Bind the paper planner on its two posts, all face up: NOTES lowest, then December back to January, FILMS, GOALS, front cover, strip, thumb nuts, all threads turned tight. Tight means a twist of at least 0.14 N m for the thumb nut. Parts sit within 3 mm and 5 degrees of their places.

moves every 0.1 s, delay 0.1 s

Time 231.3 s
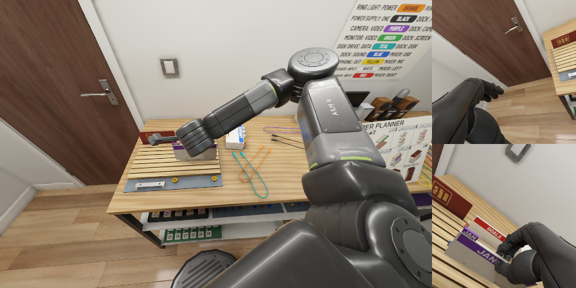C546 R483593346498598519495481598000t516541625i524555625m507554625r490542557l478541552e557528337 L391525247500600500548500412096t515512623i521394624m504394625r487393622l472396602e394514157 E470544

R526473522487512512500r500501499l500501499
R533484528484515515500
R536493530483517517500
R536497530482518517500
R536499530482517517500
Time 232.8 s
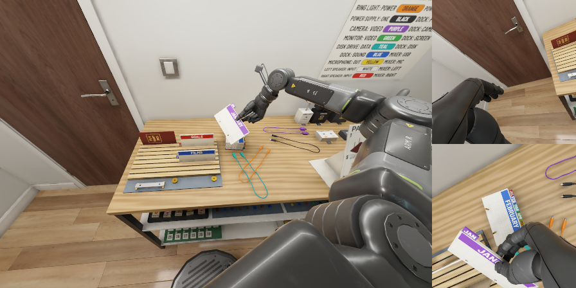C546 R531595385416552484540579546000t516541625i524555625m507554625r490542556l478542551e605549315 L391525247500600500548500412096t515512623i521394624m504394625r487393622l472396602e393514157 E470544

R533524526483517517500
R531530525483517516500
R528535523484516514500
R525539520486514513500
R522540517489512511500
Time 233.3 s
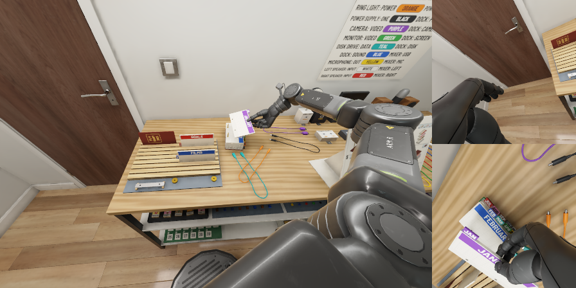C546 R547610397403524499523597511000t516541625i524555625m507554625r490542556l478542551e601555319 L391525247500600500548500412096t515512623i521394624m504394625r487393622l472396602e393514157 E470544

R517535513491509509500e480517516
R511525509494506506500
R506514506497504503500
R502506502498502501500
hold
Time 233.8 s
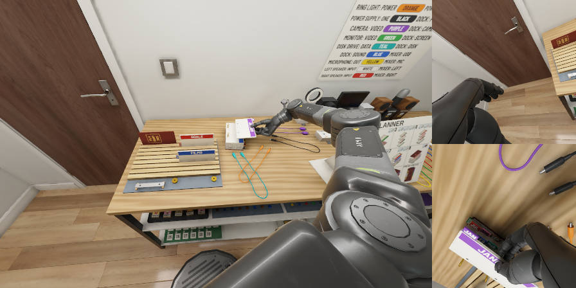C546 R553621402401514507514599500000t516541625i524555625m507554625r490542556l478542551e594561324 L391525247500600500548500412096t515512623i521394624m504394625r487393622l472396602e393514156 E470544

hold
hold
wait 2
R498499500
hold
R498499500
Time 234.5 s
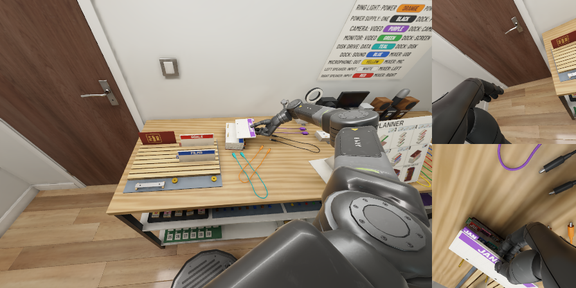C546 R552621402401514507514599499000t516541625i524555625m507554625r490542556l478542551e594561324 L391525247500600500548500412096t515512623i521394624m504394625r487393622l472396602e393514157 E470544

hold
hold
R491497501501500501500
R482495502503500502500
R475494503503500502500
R475496503503500502500
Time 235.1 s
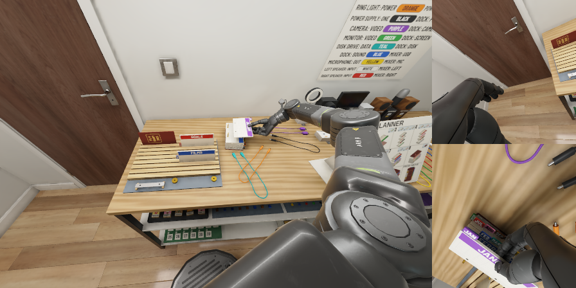C546 R547620402401512507512599502000t516541625i524555625m507554625r490542556l478542551e594561324 L391525247500600500548500412096t515512623i521394624m504394625r487393622l472396602e393514157 E470544

R480499501
R488502499501500501500
R494503499
R496504499
R497504499t503518493r500501500
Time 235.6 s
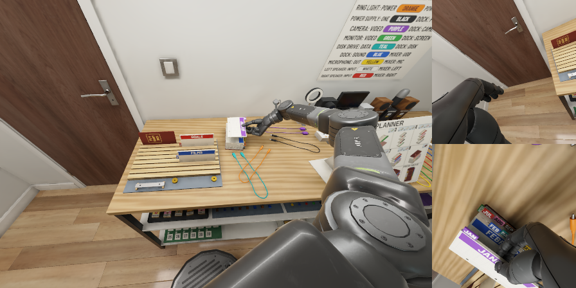C546 R541621403401510507510599504000t516541625i524555625m507554625r490542556l478542551e593561325 L391525247500600500548500412096t515512623i521394624m504394625r487393622l472396602e393514157 E470544

R497503499
R497503500
R497503499
R498502500500500498500
R499501500500500497500
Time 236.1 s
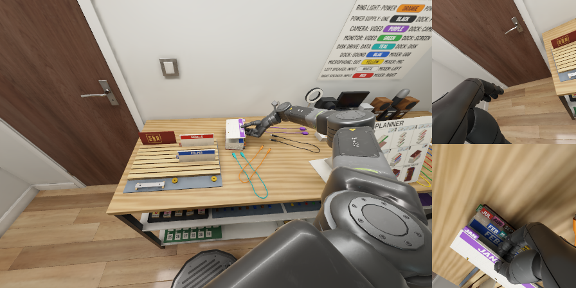C546 R540623402401511507511599504000t516541625i524555625m507554625r490543556l478542551e593562325 L391525247500600500548500412096t515512623i521394624m504394625r487393622l472396602e394514157 E470544

R500501501500500496500
R500501500500500495500
R499501500500500495500
R499502500500500496500
Rt501518493m499493497
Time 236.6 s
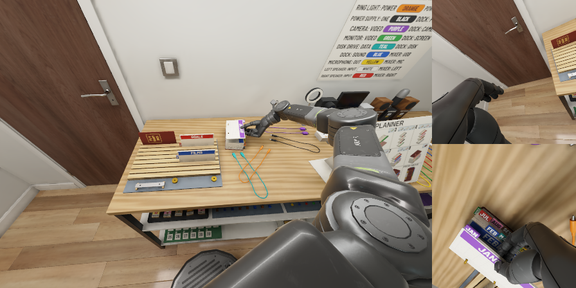C546 R540624402402518507518598504000t517541625i524555625m507553625r490543556l478542551e593560325 L391525247500600500548500412096t515512623i521394624m504394625r487393622l472396602e394514157 E470544

hold
R500499500500500499500
hold
hold
hold
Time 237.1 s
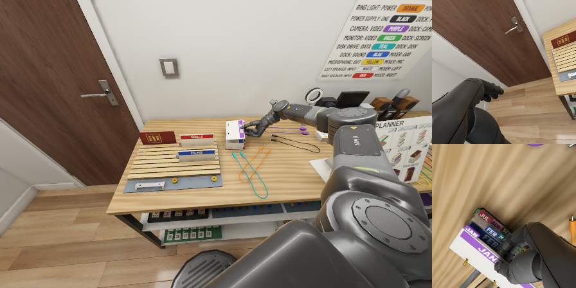C546 R540624402402520507520598504000t516541625i524555625m507554625r490543556l478542551e593560325 L391525247500600500548500412096t515512623i521394624m504394625r487393622l472396602e394514157 E470544

hold
hold
R500500500
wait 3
R500498500500500495500
R500498500500500490500
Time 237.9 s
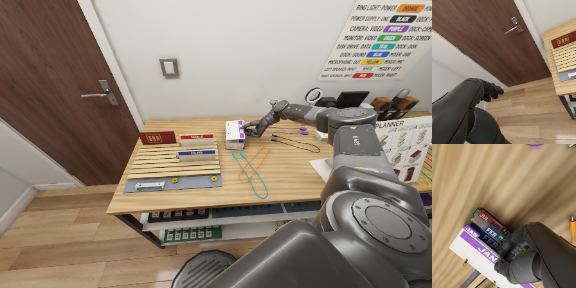C546 R540624402403521507522598504000t516541625i524555625m507554625r490543556l478542551e593560325 L391525247500600500548500412096t515512623i521394624m504394625r487393622l472396602e394514157 E470544

R499497500500500488500
R499498500500501489500
R500498501500501493500
hold
hold
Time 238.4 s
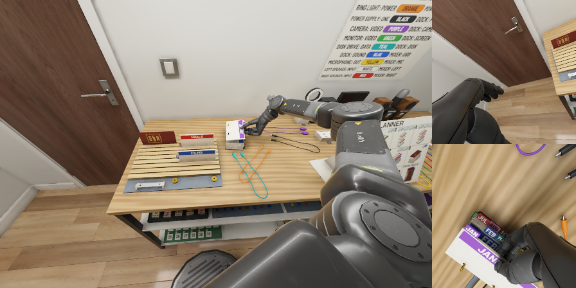C546 R540624403407536507536593503000t516541625i524556625m507554625r490543556l478542551e593556326 L391525247500600500548500412096t515512623i521394624m504394625r487393622l472396602e394514157 E470544

R500500500t501514495i499494498m499494497
Rt500505498i500498499m500498499
Rt500499500i500501500m500501500
Rt500499500i500501500m500501500
Rt500498500i500502500m500502500
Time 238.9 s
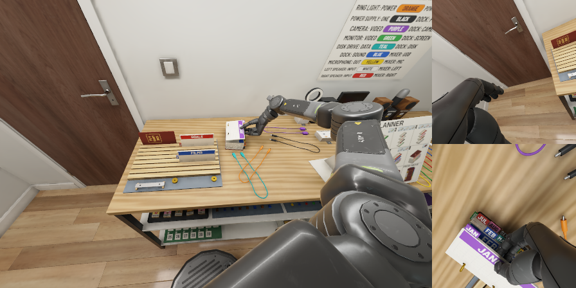C546 R540624402407535508536593503003t516539625i524557625m507555626r490543556l478542551e593556325 L391525247500600500548500412096t515512623i521394624m504394625r487393622l472396602e394514157 E470544

Rt500498500i500502500m500502500
Rt500497500i500503500m500503500
Ri500502500
Ri500499500
hold
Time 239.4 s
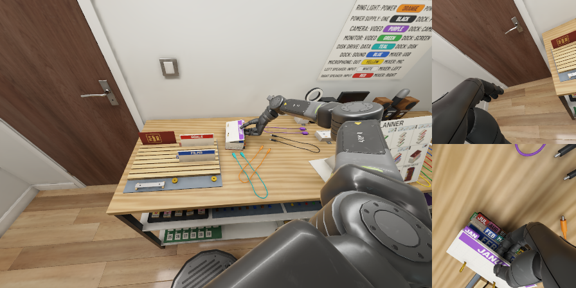C546 R540624402407535508536593503009t516536625i524560625m507559626r490543556l478542551e593556325 L391525247500600500548500412096t515512623i521394624m504394625r487393622l472396602e394514157 E470544

hold
hold
R501499500
R507498500
R514497499
